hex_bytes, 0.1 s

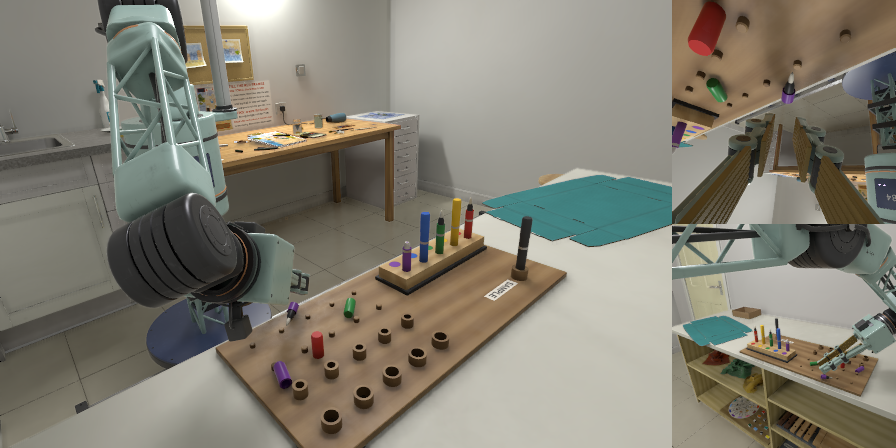R -100 362 602, 17 60 78, -98 0 21, 26. Base. Camera 440, -2 39 92, 100 5 0

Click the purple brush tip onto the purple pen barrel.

8127FA800800800800D96800800800
